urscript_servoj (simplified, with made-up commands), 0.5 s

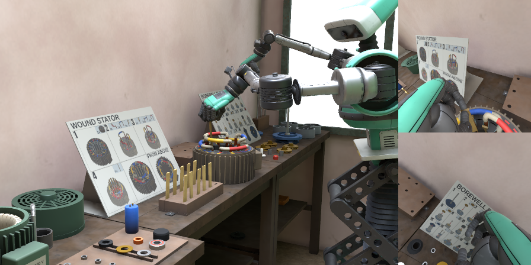R joints 143 83 -117 96 83 -80 27, 501 -473 1064, -12 3 -99, 96 -26 -12, 12, tips 18 28 107, 17 67 107, 7 43 74, -10 40 65, -22 39 59. L joints 92 19 -83 93 43 -92 115, 592 -18 957, 21 -27 -94, -79 -61 0, 0, tips 17 -37 106, 19 -52 108, 7 -45 64, -10 -43 57, -22 -41 52. Torso joints 220. Base. Camera 260 1711 1250, 21 -96 -18, -98 -21 1
right: servoj([2.5031, 1.4411, -2.0362, 1.6703, 1.4547, -1.4047, 0.4759])
right: rq_move(223)
right: set_thumb([0.018, 0.028, 0.107])
right: set_index([0.017, 0.067, 0.107])
right: set_middle([0.007, 0.043, 0.074])
right: set_ring([-0.010, 0.040, 0.065])
right: set_little([-0.022, 0.039, 0.059])
left: servoj([1.6119, 0.3283, -1.4469, 1.6242, 0.7449, -1.6012, 2.0080])
left: rq_move(255)
left: set_thumb([0.017, -0.037, 0.106])
left: set_index([0.019, -0.052, 0.108])
left: set_middle([0.007, -0.045, 0.064])
left: set_ring([-0.010, -0.043, 0.057])
left: set_little([-0.022, -0.041, 0.052])
set_torso([0.220])
set_base([0.000, 0.000, 0.0000])

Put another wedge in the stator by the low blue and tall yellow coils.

right: set_thumb([0.017, 0.028, 0.107])
right: set_little([-0.021, 0.039, 0.059])
left: servoj([1.5971, 0.3284, -1.4550, 1.6223, 0.7303, -1.5908, 2.0149])
left: rq_move(254)
left: set_thumb([0.017, -0.041, 0.104])
left: set_index([0.019, -0.049, 0.106])
left: set_little([-0.021, -0.041, 0.052])
